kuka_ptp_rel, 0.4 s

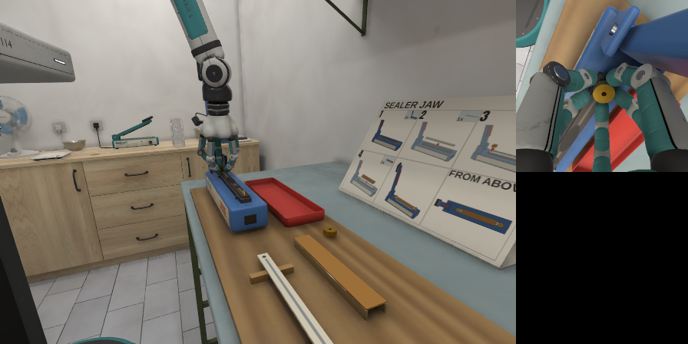R joints -8 53 107 23 22 2, 531 104 102, -2 14 -99, 96 -28 -6, 29, tips 0 -22 146, 21 -7 147, 13 18 147, -14 19 146, -21 -7 147. Torso joints 868. Camera 473 -615 266, 22 94 -25, 97 -24 -4

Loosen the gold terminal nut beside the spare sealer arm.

PTP_REL {A1 -0.14, A2 0.07, A3 -0.12, A4 -0.97, A5 0.02, A6 1.22}
GRIP(20.0)
SET_thumb({thumb_x 0.0, thumb_y 3.4, thumb_z -0.5})
SET_index({index_x -1.4, index_y 0.7, index_z -1.4})
SET_middle({middle_x -1.8, middle_y -1.2, middle_z -1.4})
SET_ring({ring_x 1.6, ring_y -2.7, ring_z -0.8})
SET_little({little_x 3.5, little_y 0.7, little_z -0.8})
